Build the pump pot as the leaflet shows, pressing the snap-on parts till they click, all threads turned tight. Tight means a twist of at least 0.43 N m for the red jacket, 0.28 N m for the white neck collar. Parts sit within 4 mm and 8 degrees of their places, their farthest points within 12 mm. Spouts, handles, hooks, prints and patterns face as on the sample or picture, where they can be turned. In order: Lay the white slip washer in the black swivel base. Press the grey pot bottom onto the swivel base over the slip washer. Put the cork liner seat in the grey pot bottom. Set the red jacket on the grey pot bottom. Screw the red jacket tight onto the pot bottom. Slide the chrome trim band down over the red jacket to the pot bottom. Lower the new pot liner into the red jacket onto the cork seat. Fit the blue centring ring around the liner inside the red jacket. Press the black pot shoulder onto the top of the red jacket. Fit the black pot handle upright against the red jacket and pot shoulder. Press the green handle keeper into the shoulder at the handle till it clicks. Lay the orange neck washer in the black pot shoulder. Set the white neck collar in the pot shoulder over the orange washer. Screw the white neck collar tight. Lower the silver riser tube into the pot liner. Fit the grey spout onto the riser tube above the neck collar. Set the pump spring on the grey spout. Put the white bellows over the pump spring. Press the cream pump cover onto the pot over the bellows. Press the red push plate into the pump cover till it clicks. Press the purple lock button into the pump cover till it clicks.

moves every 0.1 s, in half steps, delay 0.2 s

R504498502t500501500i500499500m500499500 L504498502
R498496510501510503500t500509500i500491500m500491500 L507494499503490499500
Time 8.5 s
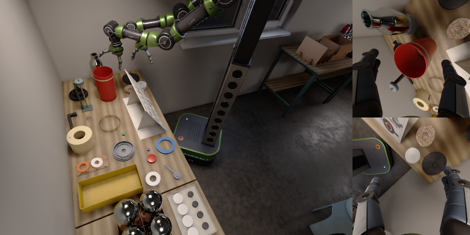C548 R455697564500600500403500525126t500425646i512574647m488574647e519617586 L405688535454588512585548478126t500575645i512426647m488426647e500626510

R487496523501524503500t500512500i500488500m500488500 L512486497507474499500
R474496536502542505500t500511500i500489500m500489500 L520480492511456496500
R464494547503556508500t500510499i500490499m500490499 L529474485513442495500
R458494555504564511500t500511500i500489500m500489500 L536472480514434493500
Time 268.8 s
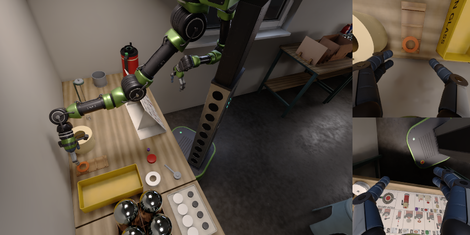C548 R522721528500600500564500423092t500445646i512554647m488554647e601667568 L395725373500600500541500409076t500547646i512454647m488454647e464650426

R504552503e500554500 L502550500e500554500
R502554502e500556500 L502552500e500554500
R502556500e498556498 L502552500e500554500
R502554500e498556500 L502552500e500554500
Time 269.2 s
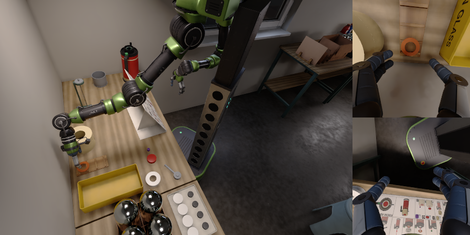C548 R522729528500600500564500423092t500445646i512554647m488554647e601676568 L394734373500600500541500409076t500547646i512454647m488454647e463658426

R502554500e498556500 L502552500e500554500
R502548500e498556500 L502546500e500556500
R502538500e498554500 L504538501e502556500
R502524500e498538500 L504524501e502540500
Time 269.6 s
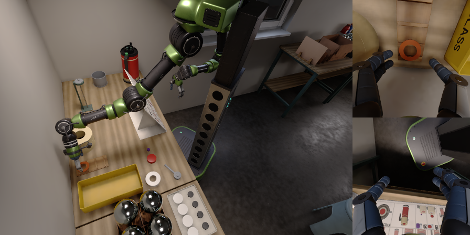C548 R522737528500600500564500423092t500445646i512554647m488554647e601685568 L394742373500600500541500409076t500547646i512454647m488454647e463667426

hold
hold
hold
L499518508t500502500i500497500m500497500
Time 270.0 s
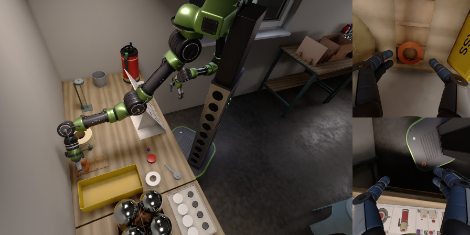C548 R522742528500600500564500423092t500445646i512554647m488554647e601692568 L395747373500600500541500409076t500547646i512454647m488454647e464675426

L496534513
L496544513
L497540508
L499528504
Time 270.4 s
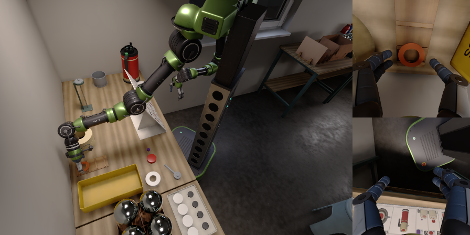C548 R522742528500600500564500423092t500445646i512554647m488554647e601692568 L394751374500600500541500409079t500549646i512452647m488452647e463674426

hold
L502502500
hold
hold
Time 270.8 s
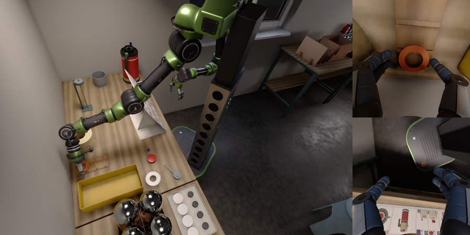C548 R522743528500600500564500423092t500445646i512554647m488554647e601692568 L393755375500600500541500409080t500549646i512452647m488452647e461672425

hold
hold
L504498503
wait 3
Lt500496500i500504500m500504500
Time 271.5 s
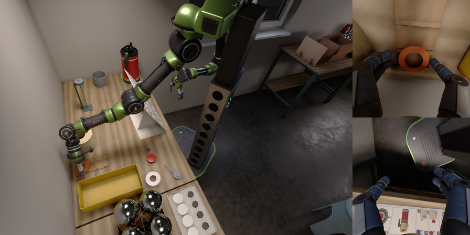C548 R522743528500600500564500423092t500445646i512554647m488554647e601692568 L394755375500600500541500409080t500549646i512452647m488452647e461672426

Li500505500m500505500
Lt500496500i500505500
Lt500495500i500505500m500505500
Lt500495500i500505500m500505500
Lt500495500i500505500m500505500
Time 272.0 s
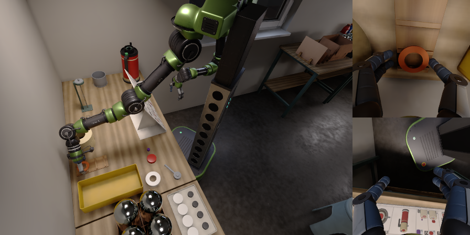C548 R522743528500600500564500423092t500445646i512554647m488554647e601692568 L394755375500600500541500409073t500546646i512456647m488456647e461673426

Lt500495500i500505500m500505500
Lt500495500i500505500m500505500
Lt500495500i500505500m500505500
Lt500499500i500505500m500505500
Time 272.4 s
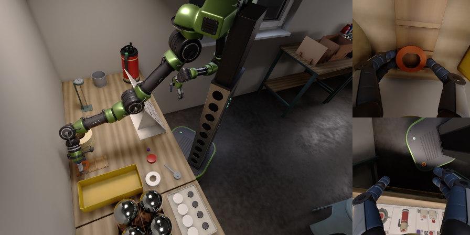C548 R522743528500600500564500423092t500445646i512554647m488554647e601692568 L394755375500600500541500409062t500540646i512461647m488461647e461672426

Lt500498500i500501500m500502500
Lt500494499i500503500m500504500
Lt500493499
Li500504499m500504499
Lt500494499
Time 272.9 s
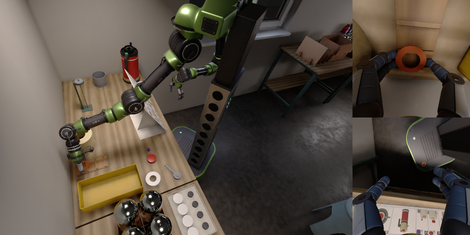C548 R522743528500600500564500423092t500445646i512554647m488554647e601692568 L394755375500600500541500409058t500538646i512463647m488463647e461672426

Li500505499m500505499
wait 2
L504466501
L506434501500502500500
L507396507502506500500
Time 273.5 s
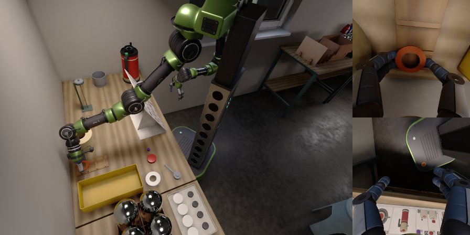C548 R522743528500600500564500423092t500445646i512554647m488554647e601692568 L394755375500600500541500409057t500537645i512463646m488463647e461672426

L507378517505510497500
L498372538505514495500
L486378560505518495500
L472396585503520494500
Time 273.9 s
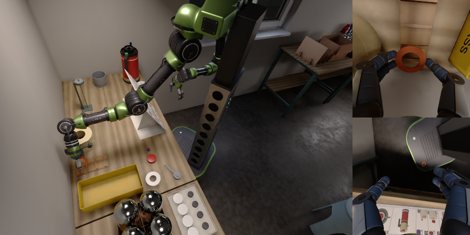C548 R522743528500600500564500423092t500445646i512554647m488554647e601692568 L394742376500600501538500408057t500537645i512463646m488463647e465677428

L463412603503522494500
L459426615501524496500
L458434621500524498500
L459440623500526500500
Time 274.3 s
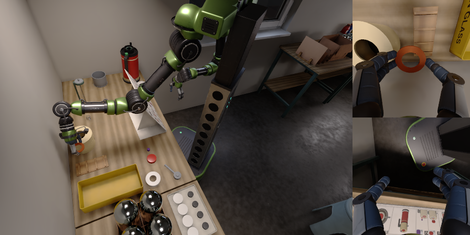C548 R522743528500600500564500423092t500445646i512554647m488554647e601692568 L390724388504600502528501404057t500537645i512463646m488463647e464677433

L461444627502526500500
L466446628502528500500
L470448631502528500500
L474448632500528500500
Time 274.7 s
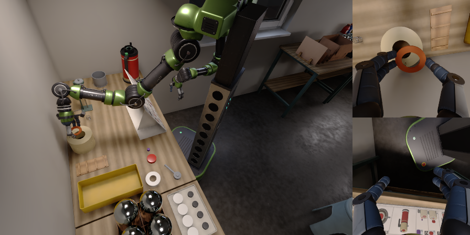C548 R522743528500600500564500423092t500445646i512554647m488554647e601692568 L384715405505600501516501401057t500537645i512463646m488463647e461677441

L478450634500530500500
L484450635500530500500
L488450634500532500500
L492452634502532500500
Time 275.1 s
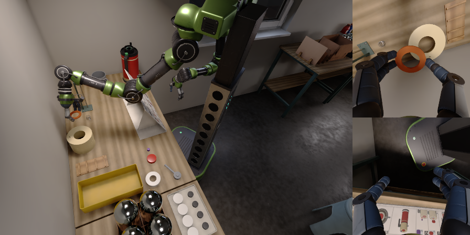C548 R522743528500600500564500423092t500445646i512554647m488554647e601692568 L378706429505600501498501400057t500537645i512463646m488463647e458675450

L496452635502532500500
L502456636502534500500
L508458637500534502500
L515460638500534502500
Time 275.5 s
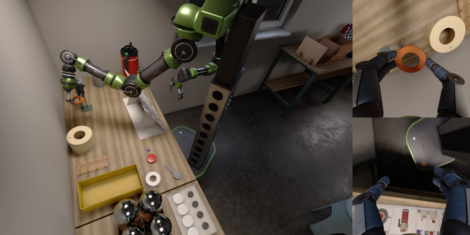C548 R522743528500600500564500423092t500445646i512554647m488554647e601692568 L376698451505600500480501402057t500537645i512463646m488463647e457674460

L519462639500536502500
L526466638502536502500
R502500500 L532472637502536502500
L538478636501534504500
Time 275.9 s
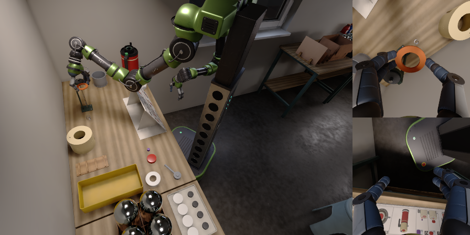C548 R522743528500600500564500423092t500445646i512554647m488554647e601692568 L377693471504600499464500407057t500537645i512463646m488463647e457672470

L542480635502534502500
L547480633502532502500
L549480634502532500500
L553480633502532500500
